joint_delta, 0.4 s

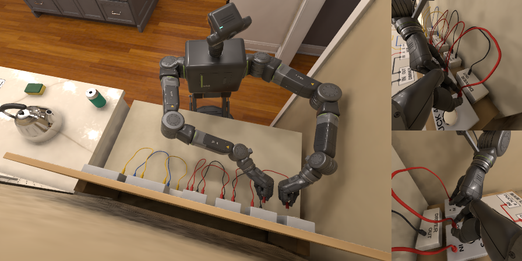R joints 101 -1 -105 73 11 -37 53, 659 184 150, 80 6 -60, 28 84 45, 2, tips 13 34 124, 16 58 126, 6 44 68, -10 41 61, -21 40 55. L joints 105 50 -98 72 123 -46 -112, 682 274 151, 78 1 -63, 16 96 21, 1, tips 13 -34 125, 16 -57 126, 6 -44 68, -10 -41 61, -22 -40 55. Torso joints 221. Base. Camera 723 -74 1013, -41 -3 -91, 2 100 -4

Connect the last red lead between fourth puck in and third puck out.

R450507530453404582527498t501506498i501493498m500500500r500500500l500500500 L432467578386608420360499t501493498i501507498m500500500r500500500l500500500 B500500500
